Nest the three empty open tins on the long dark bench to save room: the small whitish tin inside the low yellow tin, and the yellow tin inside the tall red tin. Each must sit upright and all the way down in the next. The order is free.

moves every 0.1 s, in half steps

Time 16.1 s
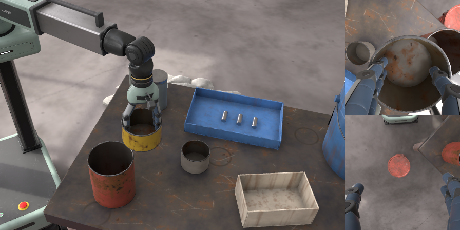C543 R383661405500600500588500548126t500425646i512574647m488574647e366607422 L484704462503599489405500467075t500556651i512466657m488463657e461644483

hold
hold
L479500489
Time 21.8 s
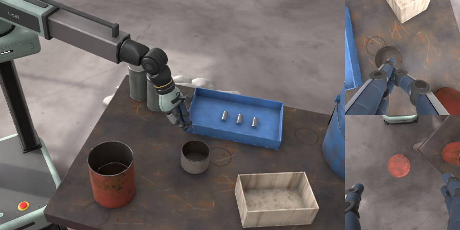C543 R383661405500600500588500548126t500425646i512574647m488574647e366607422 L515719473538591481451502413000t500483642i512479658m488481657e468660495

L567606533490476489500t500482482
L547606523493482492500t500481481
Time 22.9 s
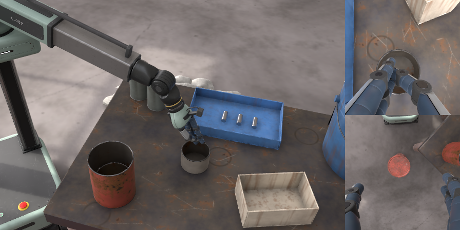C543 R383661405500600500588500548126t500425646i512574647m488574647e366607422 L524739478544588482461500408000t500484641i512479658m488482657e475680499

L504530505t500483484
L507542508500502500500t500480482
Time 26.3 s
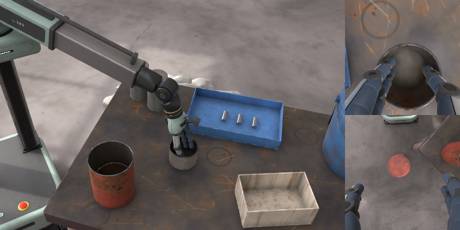C543 R383661405500600500588500548126t500425646i512574647m488574647e366607422 L517754485528595488460500408049t500545653i512479657m488479658e478688502

L441500526514500533500t500521496i500482501
L450498520513498529500m500490500
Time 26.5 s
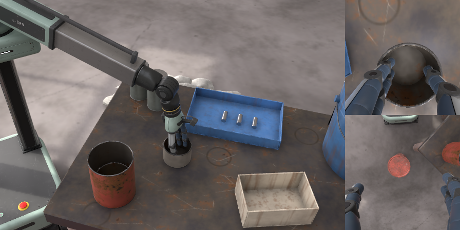C543 R383661405500600500588500548126t500425646i512574647m488574647e366607422 L511754488517598493460500408052t500547653i512478657m488478658e478687501

L466500512t500521495m500491500
L483496506504500511500t500521495
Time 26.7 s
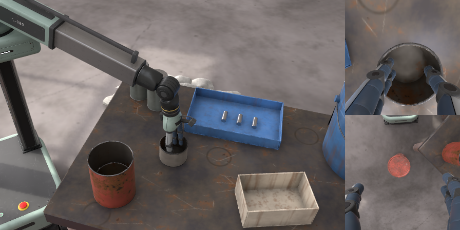C543 R383661405500600500588500548126t500425646i512574647m488574647e366607422 L508754489512599496461501408051t500548653i512477658m488481657e479686501

L492478503t500521495i500488500m500485501
L498454501t500521495i500491500m500482501
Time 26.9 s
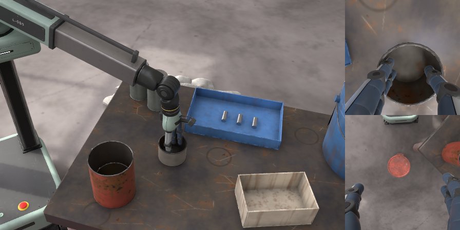C543 R383661405500600500588500548126t500425646i512574647m488574647e366607422 L508752489510599496460500408052t500548653i512478658m488481657e479686501

L500418500
L500392500500498500500
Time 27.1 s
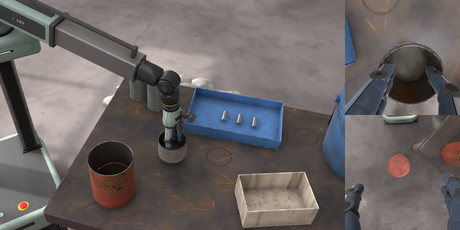C543 R383661405500600500588500548126t500425646i512574647m488574647e366607422 L508746489510599496460500408054t500550653i512480658m488479658e479682501

L499372498t500521494i500493500m500493500
L497366497
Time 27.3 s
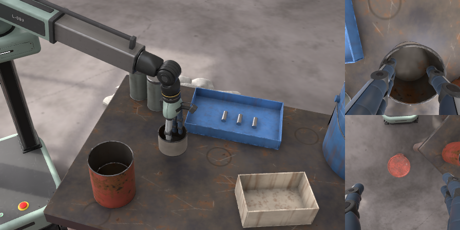C543 R383661405500600500588500548126t500425646i512574647m488574647e366607422 L508736489510599496461500408055t500554652i512483657m488481657e479674501

L489362493500498500500t500521494i500493500
L478364491t500521493i500493501m500493501
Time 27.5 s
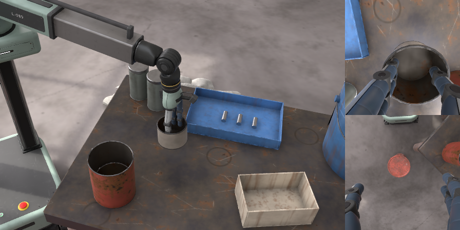C543 R383661405500600500588500548126t500425646i512574647m488574647e366607422 L507725489510599496461500408055t500557651i512486657m488484657e478664501

L457372482t500521493i500493501m500493501
L437386474500498500500i500493501m500493501
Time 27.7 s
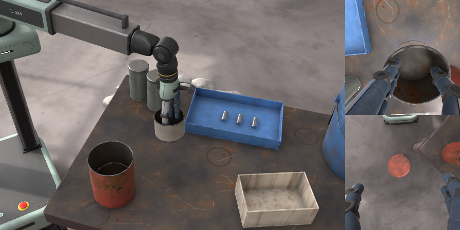C543 R383661405500600500588500548126t500425646i512574647m488574647e366607422 L504715487510599496462500408053t500558650i512489656m488488657e476655500

L414408463
L397430457501498502500
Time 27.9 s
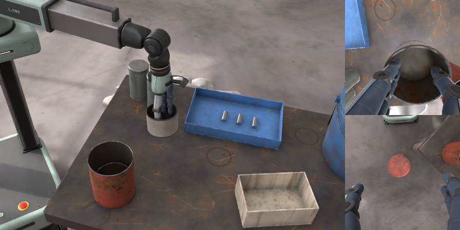C543 R383661405500600500588500548126t500425646i512574647m488574647e366607422 L497708484511599496462500407052t500559650i512490656m488489656e470648498

L384454451501498502500
L377472449
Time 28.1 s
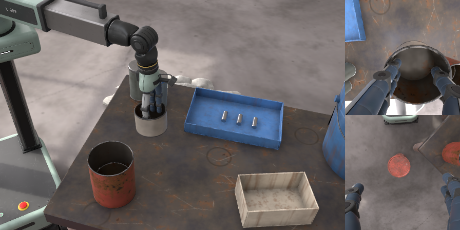C543 R383661405500600500588500548126t500425646i512574647m488574647e366607422 L488704480510599496463500407052t500559650i512490656m488489656e462645495

L377486449500498500500
L384492451
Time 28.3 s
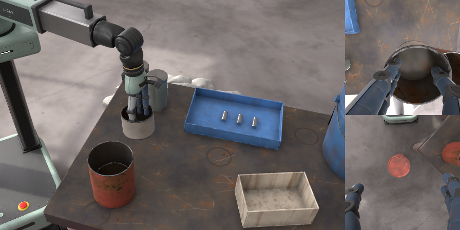C543 R383661405500600500588500548126t500425646i512574647m488574647e366607422 L478704476511599496463501407052t500559650i512490656m488489656e453644492

L402496459
L424498468
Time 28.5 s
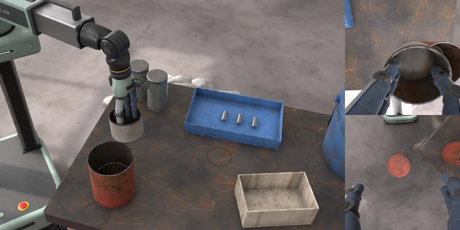C543 R383661405500600500588500548126t500425646i512574647m488574647e366607422 L470703473511599496463501407052t500559650i512490656m488489656e445644490

L453498481
hold
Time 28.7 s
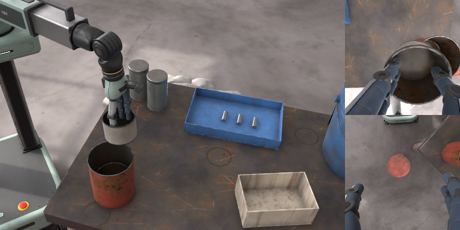C543 R383661405500600500588500548126t500425646i512574647m488574647e366607422 L467704471511599496463501407052t500559650i512490656m488489656e440644488

hold
hold
hold
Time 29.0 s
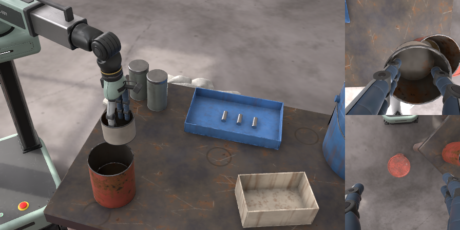C543 R383661405500600500588500548126t500425646i512574647m488574647e366607422 L466704471511599496463501407052t500559650i512490656m488489656e439644488

L492498477503498501500
L483500453506498504500
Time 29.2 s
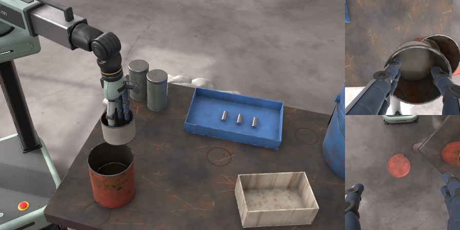C543 R383661405500600500588500548126t500425646i512574647m488574647e366607422 L466703471510599497464501407052t500559650i512490656m488489656e439644488

L474502424510498505500
L470506411512500504500
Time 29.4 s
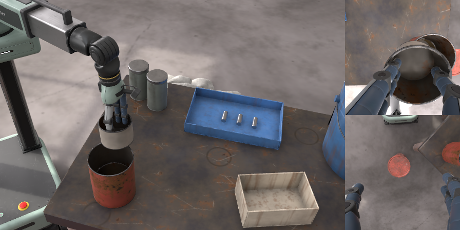C543 R383661405500600500588500548126t500425646i512574647m488574647e366607422 L464704465509600499464502407052t500559650i512490656m488489656e439644482

L472520419512500504500
L477534438
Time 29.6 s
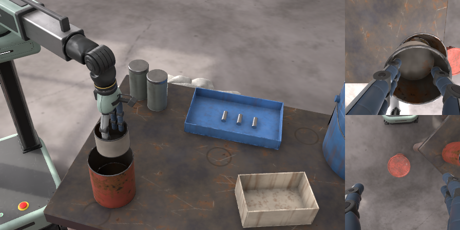C543 R383661405500600500588500548126t500425646i512574647m488574647e366607422 L462705458508600503464505407052t500559650i512490656m488489656e438645473

L487546464505500502500
L492552484
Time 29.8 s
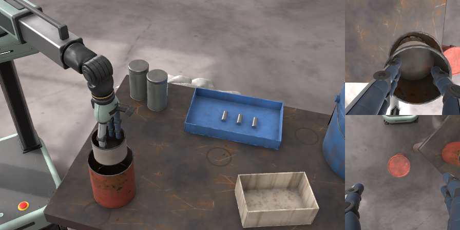C543 R383661405500600500588500548126t500425646i512574647m488574647e366607422 L461709454507600505464507407052t500559650i512490656m488489656e438648469

L495564493
L497578499
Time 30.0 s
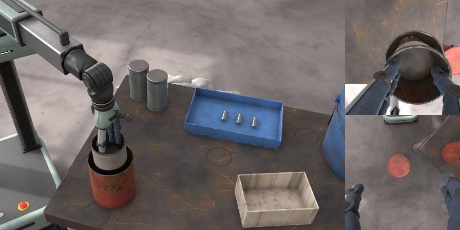C543 R383661405500600500588500548126t500425646i512574647m488574647e366607422 L460712454507600505464507407052t500559650i512490656m488489656e438652468

L499588498
L498592501
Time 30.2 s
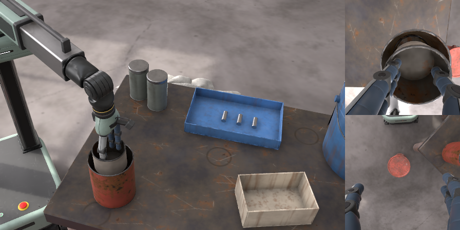C543 R383661405500600500588500548126t500425646i512574647m488574647e366607422 L460720454507600505464507407052t500559650i512490656m488489656e438658468

L498584501
L498570501
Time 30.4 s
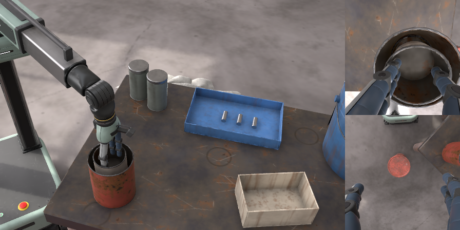C543 R383661405500600500588500548126t500425646i512574647m488574647e366607422 L460728454507600505464507407052t500559650i512490656m488489656e438664468

L498560501
L498556501
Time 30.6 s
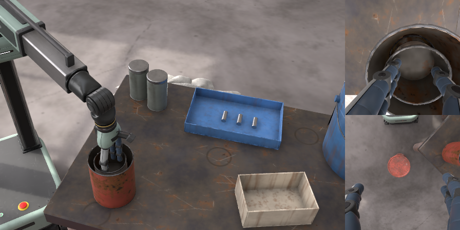C543 R383661405500600500588500548126t500425646i512574647m488574647e366607422 L460733454507600505464507407052t500559650i512490656m488489656e438668468

L500564500
L500572500
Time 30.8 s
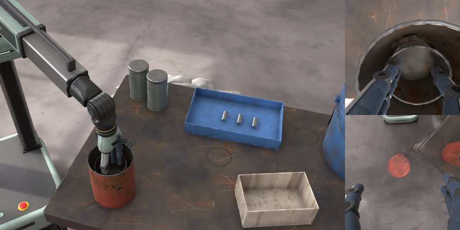C543 R383661405500600500588500548126t500425646i512574647m488574647e366607422 L460738454507600505464507407052t500559650i512490656m488489656e438672468

L500570500
L500558500
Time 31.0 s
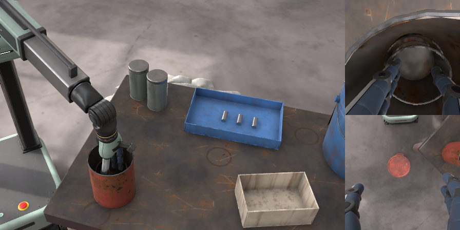C543 R383661405500600500588500548126t500425646i512574647m488574647e366607422 L460744454507600505464507407053t500559650i512490656m488489656e439678468

L500544500
L500532500
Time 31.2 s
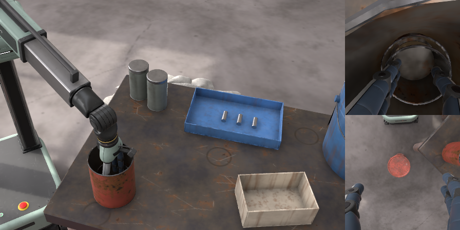C543 R383661405500600500588500548126t500425646i512574647m488574647e366607422 L460748453507600505464507407053t500559650i512490656m488489656e439681467

L498520501
hold
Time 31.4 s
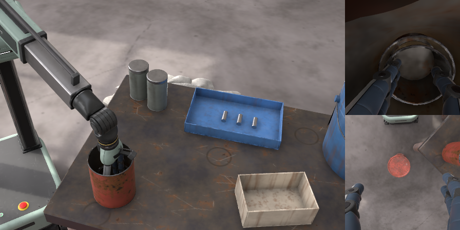C543 R383661405500600500588500548126t500425646i512574647m488574647e366607422 L460751454507600505464507407053t500559650i512490656m488489656e439683467

hold
hold
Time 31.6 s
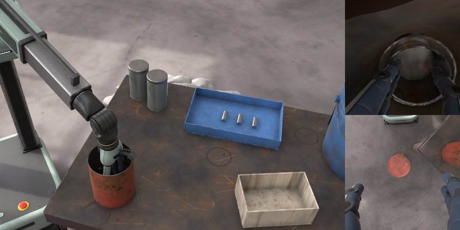C543 R383661405500600500588500548126t500425646i512574647m488574647e366607422 L460751454507600505464507407053t500559650i512490656m488489656e439684467

Lt500464506i500500499m500498500
Lt500436501
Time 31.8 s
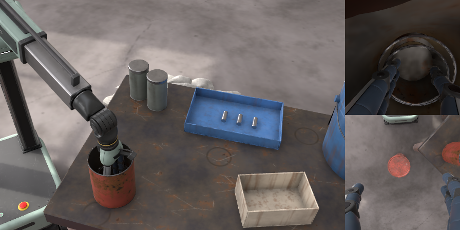C543 R383661405500600500588500548126t500425646i512574647m488574647e366607422 L460751454507600505464507407042t500548654i512489656m488487656e439684467

Lt500413486i500499500
Lt500427474i500501500m500504499
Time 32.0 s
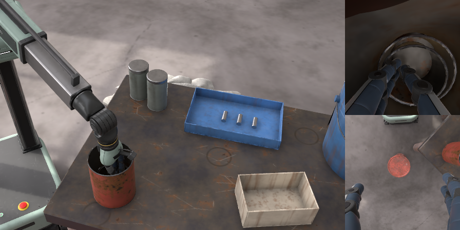C543 R383661405500600500588500548126t500425646i512574647m488574647e366607422 L460751454507600505464507407000t500505654i512490655m488488656e439684467

Lt500459479m500503499
Lt500476485i500506499
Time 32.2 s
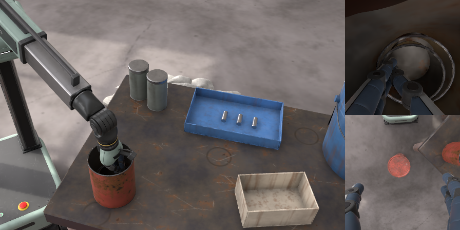C543 R383661405500600500588500548126t500425646i512574647m488574647e366607422 L460751454507600505464507407000t500484646i512482657m488482657e439684467

L500498500t500480487i500506499m500507499
Lt500481487i500505500m500507499
Li500507499m500508499
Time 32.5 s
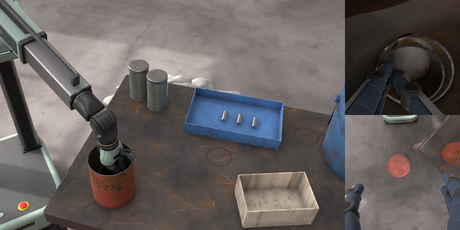C543 R383661405500600500588500548126t500425646i512574647m488574647e366607422 L460751453507600505464507407000t500484646i512481657m488481657e439684467

Lt500483488i500509499m500510499
Lt500483487m500511498
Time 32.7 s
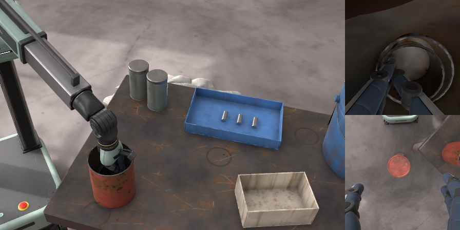C543 R383661405500600500588500548126t500425646i512574647m488574647e366607422 L460751454507600505464507407000t500483646i512481657m488480657e439684467

L500498500m500507499
Lt500481486m500506499
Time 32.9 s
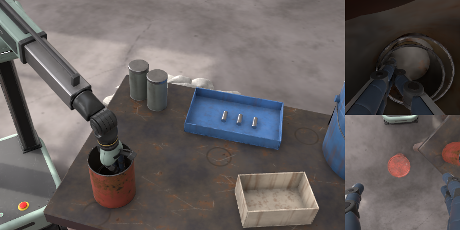C543 R383661405500600500588500548126t500425646i512574647m488574647e366607422 L460751454507600505464507407000t500484646i512481657m488481657e439684467

Lt500482485m500504500
Lt500482485i500508499m500504500
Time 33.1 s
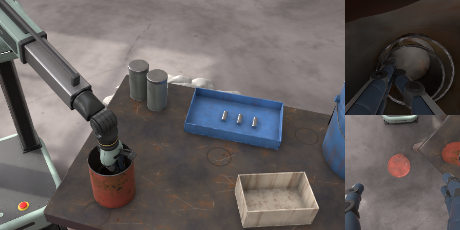C543 R383661405500600500588500548126t500425646i512574647m488574647e366607422 L460751454507600505464507407000t500483645i512481657m488479658e439684467

Li500508499
Lt500478482i500507499m500506499
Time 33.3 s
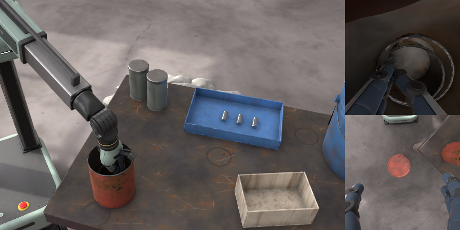C543 R383661405500600500588500548126t500425646i512574647m488574647e366607422 L460751454507600505464507407000t500483645i512481657m488479658e439684467

L500488500t500479483
L500468500t500481483m500505499
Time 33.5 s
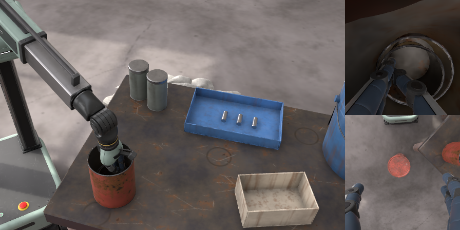C543 R383661405500600500588500548126t500425646i512574647m488574647e366607422 L460751453507600505464507407000t500483644i512480657m488479657e439683467

L498440501t500479481m500503500
L498410501t500482484i500507499m500508499
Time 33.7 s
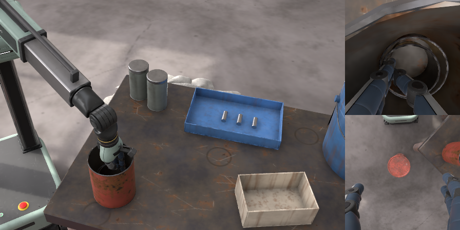C543 R383661405500600500588500548126t500425646i512574647m488574647e366607422 L460746453507600505464507407000t500482643i512480658m488478658e439680468

L498390501t500480482m500509499
L498376501t500483484i500507499m500507499
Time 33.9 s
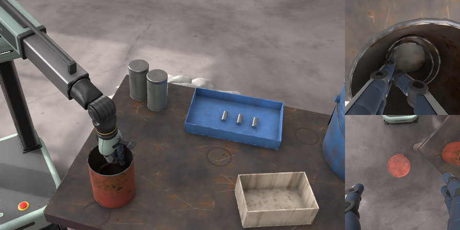C543 R383661405500600500588500548126t500425646i512574647m488574647e366607422 L460737453507600505464507407000t500482643i512480657m488479658e438674468

L498370501t500481481m500507499
L496368501i500506499
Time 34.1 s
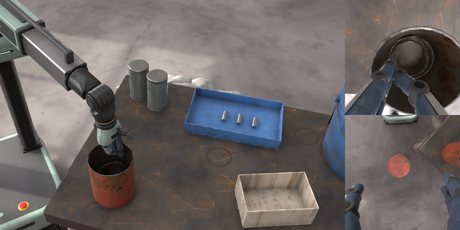C543 R383661405500600500588500548126t500425646i512574647m488574647e366607422 L460729454507600505464507407000t500483643i512480657m488479657e438665468

L492366503t500482483m500505499
L489368504t500483484
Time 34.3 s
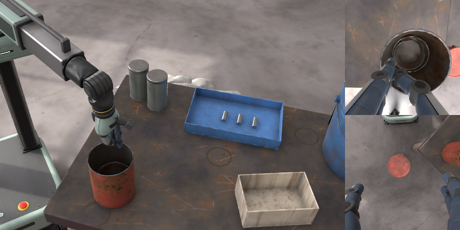C543 R383661405500600500588500548126t500425646i512574647m488574647e366607422 L460716454507600505464507407000t500483642i512481657m488480657e438656468

L483370506t500482483m500504500
L479376508t500483484m500502500
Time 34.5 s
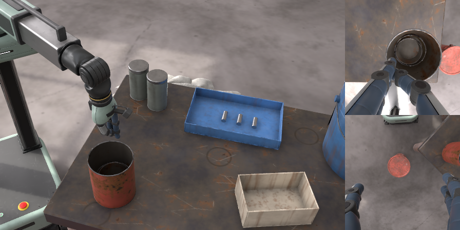C543 R383661405500600500588500548126t500425646i512574647m488574647e366607422 L459708454507600505464507407000t500483642i512481657m488480657e437648469

L477392508t500482483m500502500
L481412507t500482484m500505500
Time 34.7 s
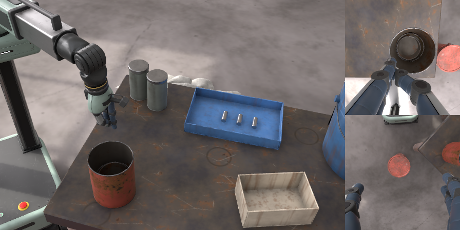C543 R383661405500600500588500548126t500425646i512574647m488574647e366607422 L457697455507600505464507407000t500483642i512481657m488479658e435640470

L487440505
L492466503m500506499
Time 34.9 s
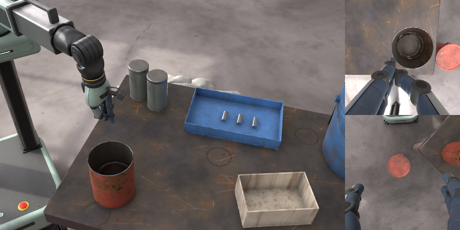C543 R383661405500600500588500548126t500425646i512574647m488574647e366607422 L456693455507600505464507407000t500483642i512481657m488479658e434635470

Lm500507499
Lt500482484
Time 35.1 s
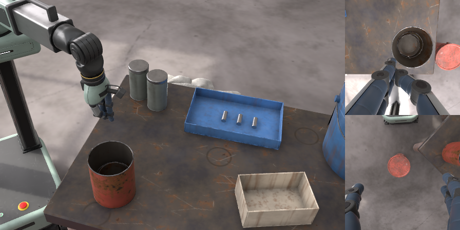C543 R383661405500600500588500548126t500425646i512574647m488574647e366607422 L456692455507600505464507407000t500484642i512481657m488480657e434634470

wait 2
Lt500489489i500501500m500502500
Lt500507500i500486501m500486501
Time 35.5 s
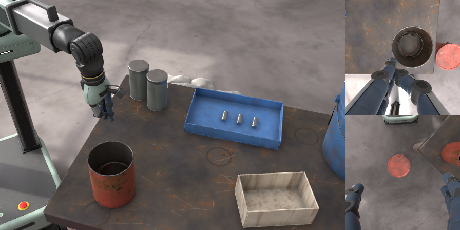C543 R383661405500600500588500548126t500425646i512574647m488574647e366607422 L456692455507600505464507407000t500485642i512482657m488480658e434634470

Lt500539509i500462498m500464497
Lt500572507i500448492m500453493
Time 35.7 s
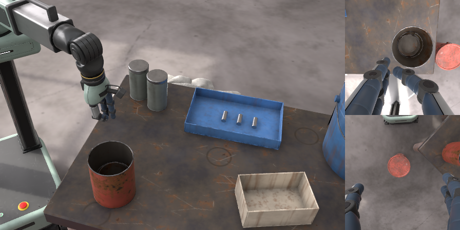C543 R383661405500600500588500548126t500425646i512574647m488574647e366607422 L456692455507600505464507407006t500493644i512470658m488470658e434634470

Lt500583499i500456490m500459491
Lt500554494
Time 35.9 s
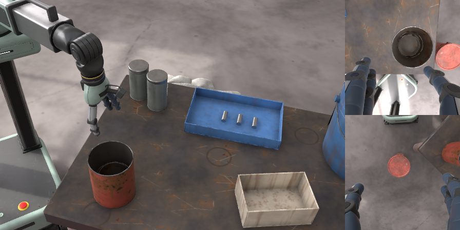C543 R383661405500600500588500548126t500425646i512574647m488574647e366607422 L456692455507600505464507407088t500546651i512437653m488444655e434634470

Lt500530493i500486494m500483494
Lt500512496i500494497m500487494
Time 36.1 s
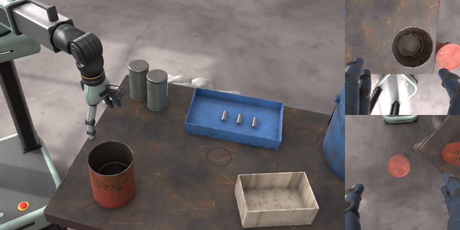C543 R383661405500600500588500548126t500425646i512574647m488574647e366607422 L456692455507600505464507407126t500572645i512426648m488434652e434634470

Lt500505499i500497499m500493497
Lt500502500m500493497
